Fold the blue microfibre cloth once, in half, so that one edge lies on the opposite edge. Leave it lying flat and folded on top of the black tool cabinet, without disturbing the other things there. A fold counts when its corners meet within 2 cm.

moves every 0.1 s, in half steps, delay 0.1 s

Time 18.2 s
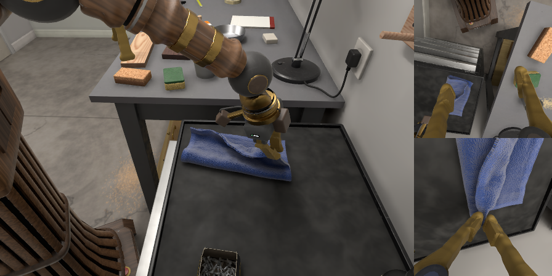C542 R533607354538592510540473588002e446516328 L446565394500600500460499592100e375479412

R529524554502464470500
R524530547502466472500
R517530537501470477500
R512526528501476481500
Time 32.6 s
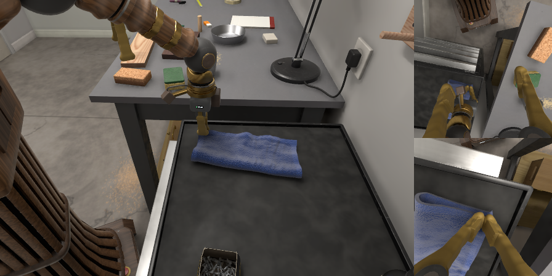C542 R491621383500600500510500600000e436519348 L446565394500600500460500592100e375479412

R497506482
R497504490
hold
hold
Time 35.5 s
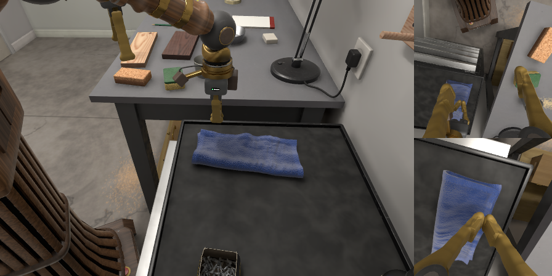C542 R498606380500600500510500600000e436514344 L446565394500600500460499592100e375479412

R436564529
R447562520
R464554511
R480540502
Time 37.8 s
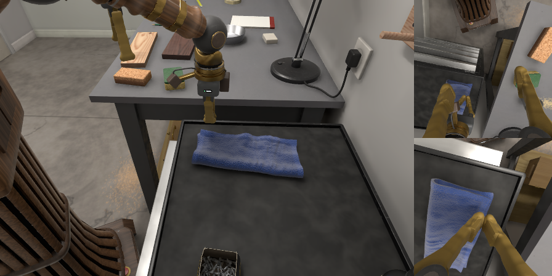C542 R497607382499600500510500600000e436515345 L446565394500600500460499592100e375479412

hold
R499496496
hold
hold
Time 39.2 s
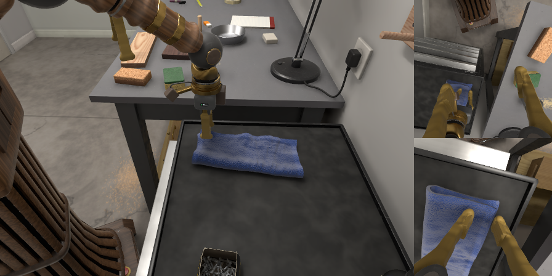C542 R492619380500600500510500600032e436517346 L446565394500600500460500592100e375479412

R481536493
R488520495
R488514495
R488508495
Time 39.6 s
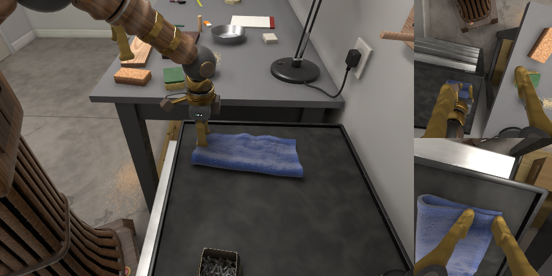C542 R491622379502600501510499600031e436518347 L446565394500600500460500592100e375479412

R488506495
hold
hold
hold
R492506500501500502493
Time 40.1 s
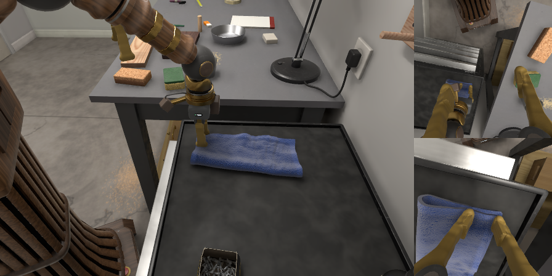C542 R490621379501600500510499600031e436517347 L446565394500600500460499592100e375479412

R493506504501500502490
R492506507501500502490
R494506508500500500490
R495506510500500500490
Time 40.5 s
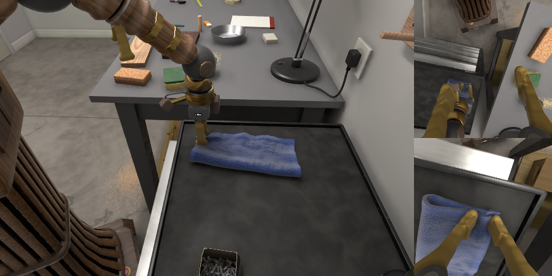C542 R490622380501600500510499600018e436518347 L446565394500600500460499592100e375479412

R495506510500500500494
R495506510501500502494
R494506508
hold
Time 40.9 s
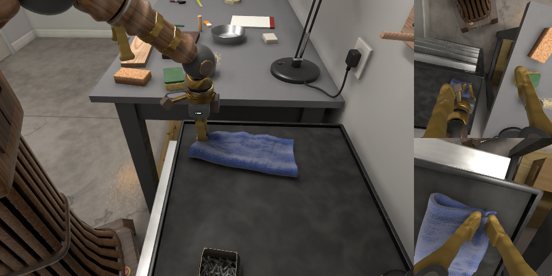C542 R490622382501600500510500600007e436519348 L446565394500600500460499592100e375479412

hold
R494506502
hold
hold
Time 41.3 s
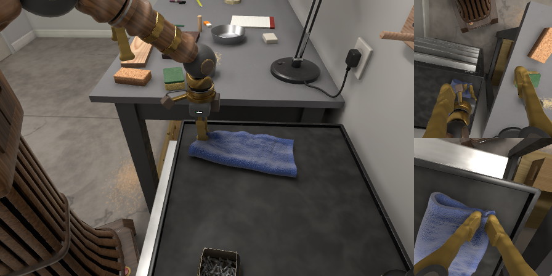C542 R490622383500600500510500600007e436520348 L446565394500600500460499592100e375479412

hold
R493496498
R493486498
R493476496
R494468493
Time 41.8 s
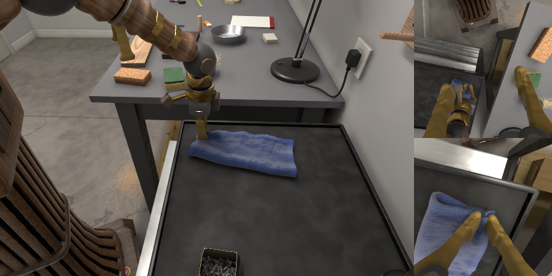C542 R490621383500600500510500600007e435518348 L447565394500600500460499592100e375479412

R495466489
R495472489
hold
hold
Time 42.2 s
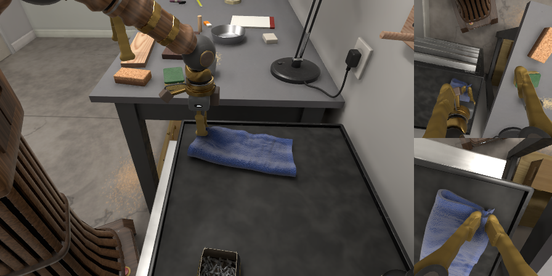C542 R490617382500600500510500600007e434515347 L446565394500600500460500592100e375479412

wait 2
R495492497
R493488498
R491484498
R489482499
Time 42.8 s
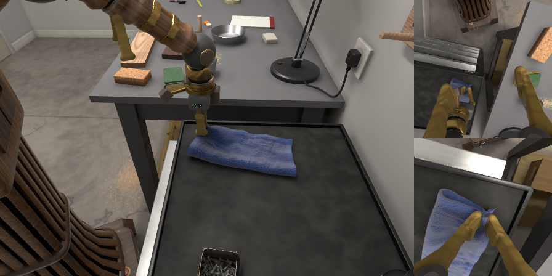C542 R490616382500600500510500600007e434514347 L446565394500600500460500592100e375479412

R490482501
R490482501
R490482501
R492480500
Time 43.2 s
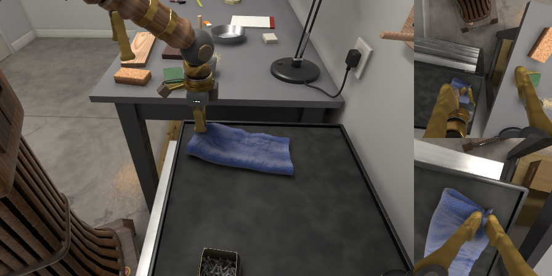C542 R489614382500600500510500600006e433512347 L446565394500600500460500592100e375479412

R492480500500500500490
R494478500
R494480500
hold
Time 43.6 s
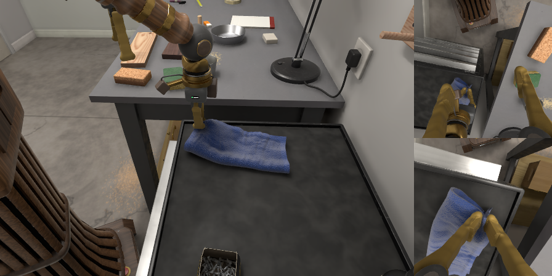C542 R488612383499600500510500600004e432511347 L447565394500600500460500592100e375479412

hold
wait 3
R498486494
R498482494
R498478494
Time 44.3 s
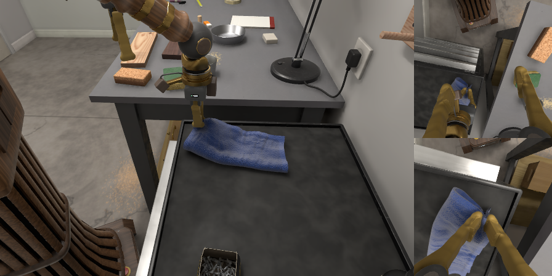C542 R488611383499600500510500600004e432511347 L447565394500600500460500592100e375479412

R499474496
R499472496
R493482498
R495488497
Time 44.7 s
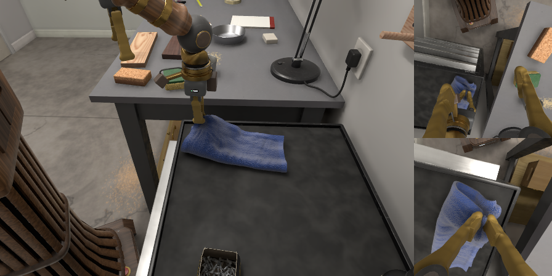C542 R488607383500600500510500599003e431509347 L446565394500600500460500592100e375479412

R495492497
hold
hold
hold
R507510494
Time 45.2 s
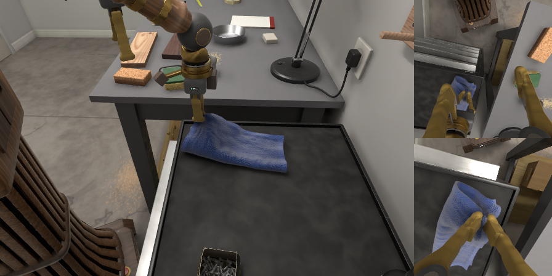C542 R488606383500600500510500600003e431508346 L446565394500600500460499592100e375479412

R515524487
R522544481
R522556477
R513560473
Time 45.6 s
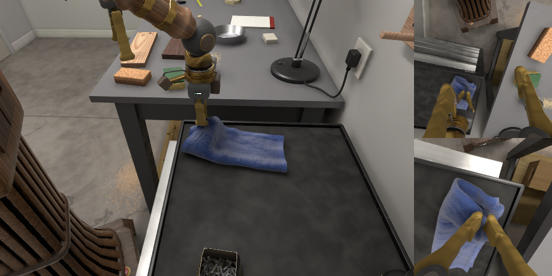C542 R491611381500600500510500600003e435513346 L446565394500600500460500592100e375479412

R506554471
R498542473
R498528473
R505516474
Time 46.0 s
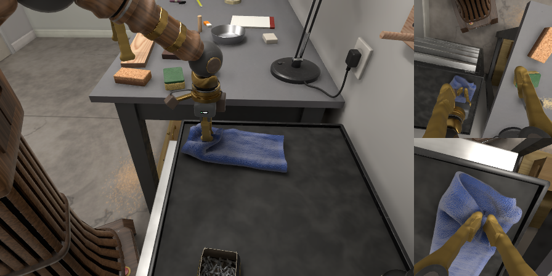C542 R493620377500600500510500600003e438518344 L446565394500600500460500592100e375479412

R512506469
R517502466
R521500465
R521500465
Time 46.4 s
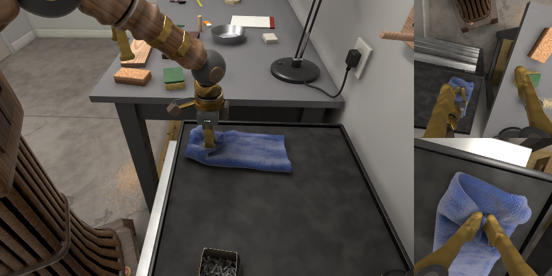C542 R496621372500600500510500600003e440518341 L446565394500600500460500592100e375479412

R520500469
R512502478
hold
hold
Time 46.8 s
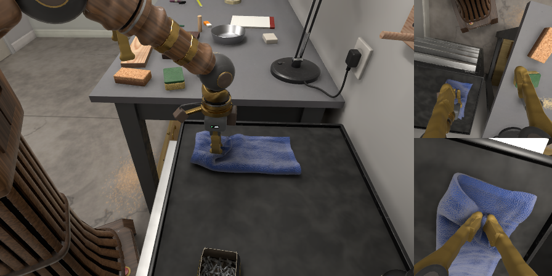C542 R499621368500600500510500600003e442519339 L446565394500600500460500592100e375479412

hold
hold
R491488498
R486474502
R476460511
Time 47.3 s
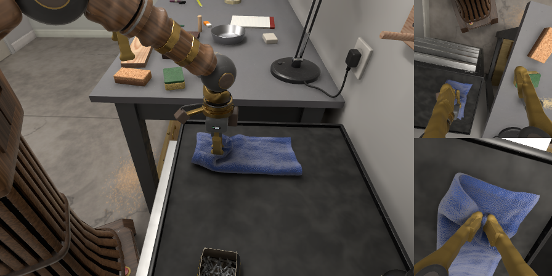C542 R500621368500600500510500600003e441518339 L446565394500600500460500592100e375479412

R465454523
R453462533
R447478539
R447496539
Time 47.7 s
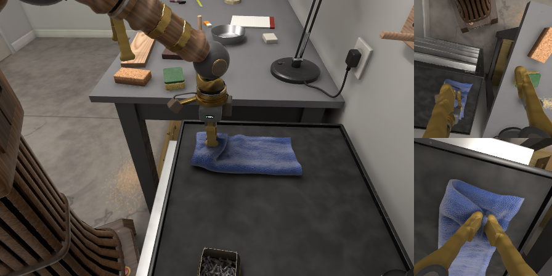C542 R495614372500600500510500599003e436512342 L446565394500600500460499592100e375479412

R454508534
R464512527
R476514518
hold
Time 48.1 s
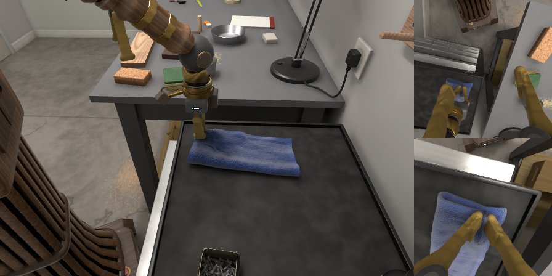C542 R488616377500600500510500600003e433511346 L446565394500600500460499592100e375479412

R492504502
hold
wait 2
R487494500
R480492502
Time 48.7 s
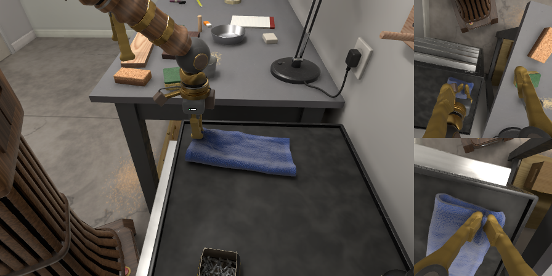C542 R487617378500600500510500600003e433512346 L446565394500600500460499592100e375479412

R474492504
R474496504
R480498502
hold
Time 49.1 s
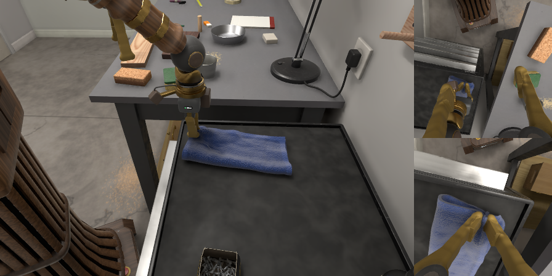C542 R484616379500600500510500600003e431510347 L446565394500600500460500592100e375479412

hold
hold
hold
R498492501
R499486502501500498510
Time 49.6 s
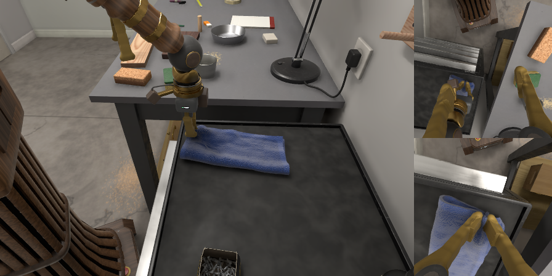C542 R483616379500600500510500600003e431509347 L446565394500600500460499592100e375479412

R498486507
R497488509500500500521
R497492511e523540500
R499488511500500500512e523540501
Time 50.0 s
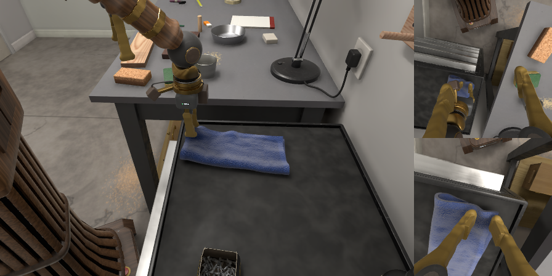C542 R483614381500600500510500600030e431509347 L446565394500600500460500592100e375479412

R502478508
R507466504
R521454500
R536450494500500500494
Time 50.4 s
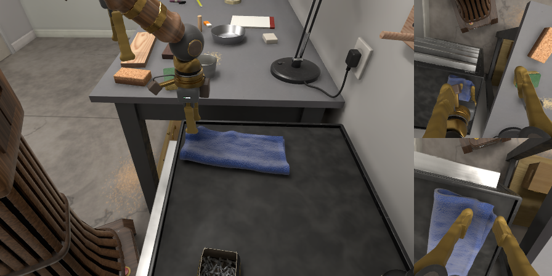C542 R485610382501600500510500600036e431508346 L446565394500600500460500592100e375479412

R551454489
R555464488
R539478491
hold
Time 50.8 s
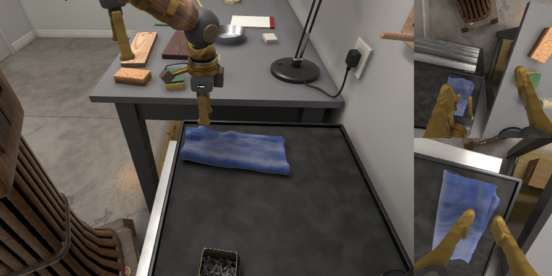C542 R494604381500600500510500599030e434510344 L446565394500600500460500592100e375479412

hold
R495498497
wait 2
R495498497
hold
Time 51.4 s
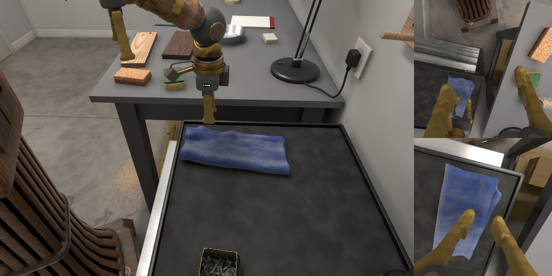C542 R495603381501600500510500600030e434510344 L446565394500600500460500592100e375479412

hold
R505498494503500497500
R517498493504500493493
R541498490509500483500
R561500488513500473486
R581502484514500464500
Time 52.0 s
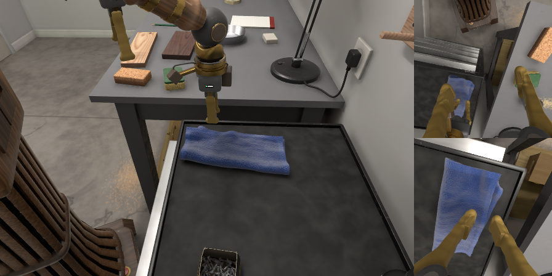C542 R500603380506600503510496599019e436510342 L446565394500600500460500592100e375479412

R591504483518500461494
R595506484519500459500
R598508486519500457500
R597512488519500457500
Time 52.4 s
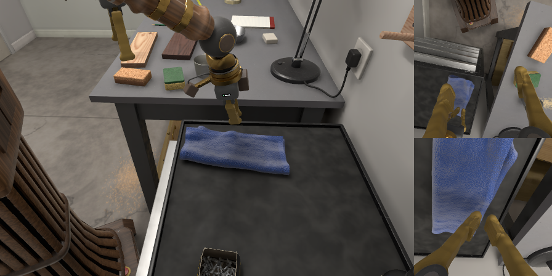C542 R516605378527595513508484598008e439512338 L446565394500600500460500592100e375479412

R597516490519500457492
R596520493520500456500
R592524494519500457500
R580524497518500461500
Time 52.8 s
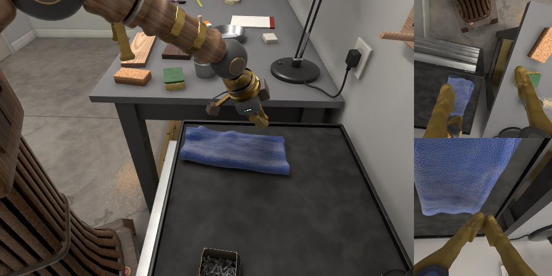C542 R533608377549584523503473596000e444521335 L446565394500600500460500592100e375479412

R565526500515500466500
R540536501
R516548499
R502550499501500498500
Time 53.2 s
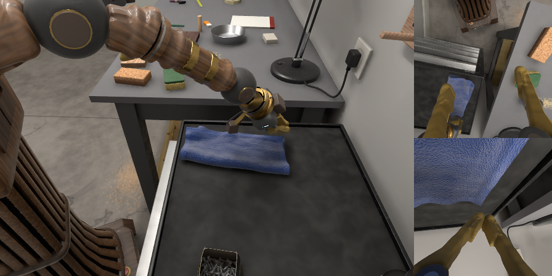C542 R544613377562573528497466594000e448532334 L446565394500600500460500592100e375479412

R493544498
R490532495
R486526489
R490518480499500502500
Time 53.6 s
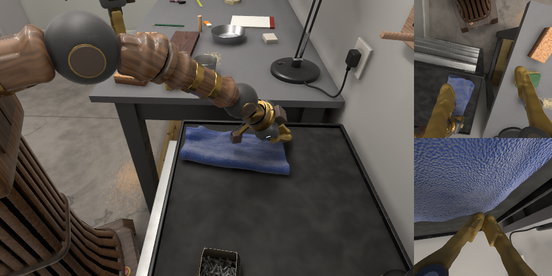C542 R546620378563572529497465594000e449539334 L446565394500600500460500592100e375479412

R493516471
R498516459
R497516455
R491516463
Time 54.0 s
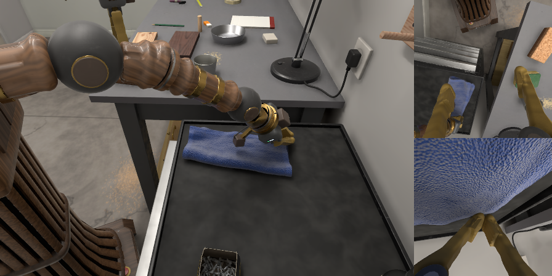C542 R549620375563572529497465594000e450541331 L446565394500600500460500592100e375479412

hold
hold
hold
hold
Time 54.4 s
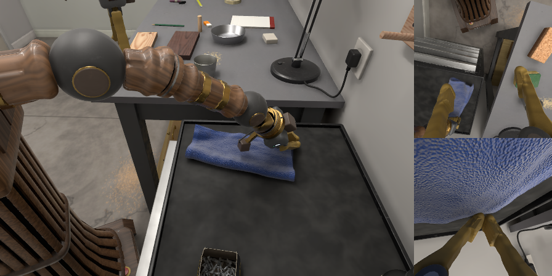C542 R550620373563572529497465594000e451541329 L446565394500600500460500592100e375479412

R478518482
R480520475
R482520468
R482520468
R479520473
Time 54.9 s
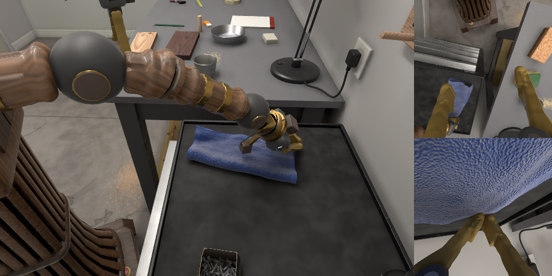C542 R552620370564571529497465594000e452542327 L446565394500600500460500592100e375479412

hold
hold
hold
R470498490
R465474494499500504500
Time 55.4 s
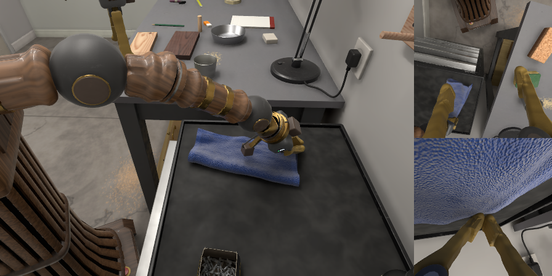C542 R552620369564571529497465594000e452542327 L446565394500600500460500592100e375479412

R460448497499500502500
R452436500500500500500
R441438499
R439444499
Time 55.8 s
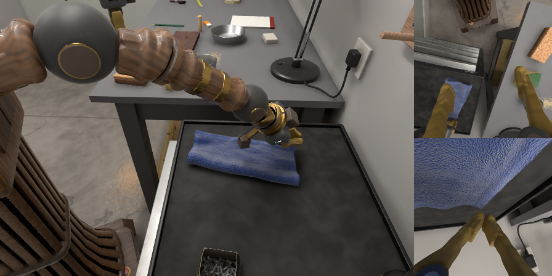C542 R547611369564571529497465594000e450526327 L446565394500600500460499592100e375479412

R451452502
R463462503
R477478500
hold
